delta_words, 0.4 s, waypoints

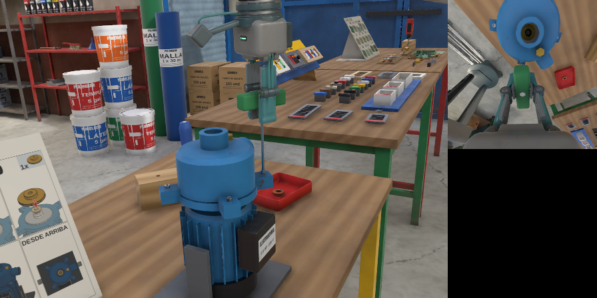R 50 148 628, 1 100 3, -44 -2 90, 20. Base. Camera 451, -2 31 95, 100 5 0

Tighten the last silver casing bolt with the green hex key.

R up 6 cw 36 close 8 B500500500
